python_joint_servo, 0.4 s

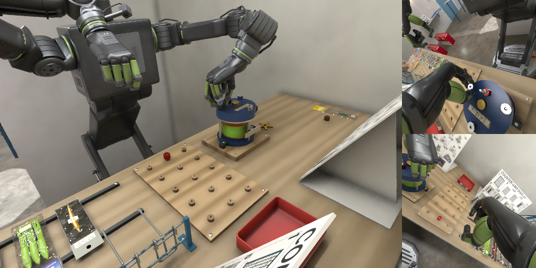R joints 137 44 -109 132 -93 73 -97, 385 -122 233, 0 0 -100, 100 8 0, 13, tips 18 27 106, 18 67 108, 6 43 74, -10 40 66, -22 39 60. L joints 98 34 -94 78 132 -86 -82, 469 112 146, 1 0 -100, 58 82 1, 8, tips 15 -36 124, 24 -61 125, 6 -58 125, -10 -43 56, -22 -42 51. Torso joints 358. Base. Camera 920 -343 408, -67 55 -49, 66 75 -7
right.servo_j([2.384, 0.775, -1.906, 2.308, -1.622, 1.280, -1.687])
right.gripper.move(0.013)
right.move_thumb(0.018, 0.027, 0.106)
right.move_index(0.018, 0.067, 0.108)
right.move_middle(0.006, 0.043, 0.074)
right.move_ring(-0.010, 0.040, 0.066)
right.move_little(-0.022, 0.039, 0.060)
left.servo_j([1.706, 0.587, -1.635, 1.356, 2.309, -1.503, -1.431])
left.gripper.move(0.008)
left.move_thumb(0.015, -0.036, 0.124)
left.move_index(0.024, -0.061, 0.125)
left.move_middle(0.006, -0.058, 0.125)
left.move_ring(-0.010, -0.043, 0.056)
left.move_little(-0.022, -0.042, 0.051)
torso.move(0.358)
base.move(0.000, 0.000, 0.000)

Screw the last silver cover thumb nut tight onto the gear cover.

right.servo_j([2.384, 0.774, -1.906, 2.311, -1.623, 1.280, -1.684])
right.gripper.move(0.014)
right.move_thumb(0.018, 0.026, 0.106)
right.move_index(0.017, 0.068, 0.108)
right.move_middle(0.006, 0.044, 0.074)
right.move_little(-0.021, 0.039, 0.059)
left.servo_j([1.691, 0.384, -1.633, 1.137, 2.271, -1.871, -1.932])
left.gripper.move(0.000)
left.move_thumb(0.016, -0.050, 0.119)
left.move_index(0.022, -0.051, 0.122)
left.move_middle(0.006, -0.052, 0.122)
left.move_ring(-0.010, -0.042, 0.056)
left.move_little(-0.022, -0.041, 0.052)
